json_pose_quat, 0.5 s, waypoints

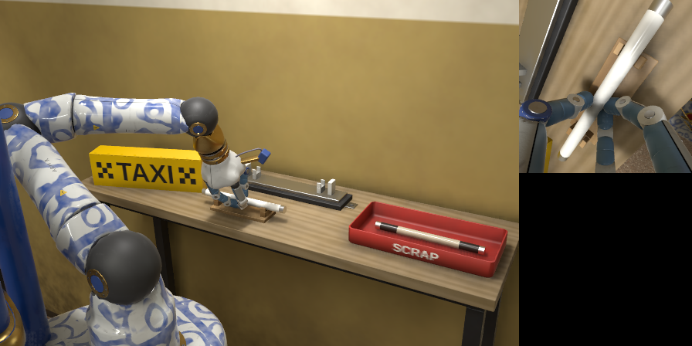R 405 188 30, 42 16 -90, -83 -33 -44, 8, tips 0 -23 146, 6 3 146, -5 3 147. Base. Camera -216 -730 581, 55 74 -40, 79 -61 -4
{"arm": {"position": [0.405, 0.188, 0.030], "rotation": [0.187, -0.805, 0.548, -0.131], "gripper": 0.008, "thumb": [0.000, -0.023, 0.146], "index": [0.006, 0.003, 0.146], "middle": [-0.005, 0.003, 0.147]}, "base": [0.000, 0.000, 0.000]}

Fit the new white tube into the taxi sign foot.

{"arm": {"position": [0.428, 0.190, 0.076], "rotation": [0.189, -0.803, 0.549, -0.132], "gripper": 0.030, "thumb": [0.000, 0.005, 0.130], "index": [-0.026, -0.015, 0.115], "middle": [0.030, -0.017, 0.113]}}
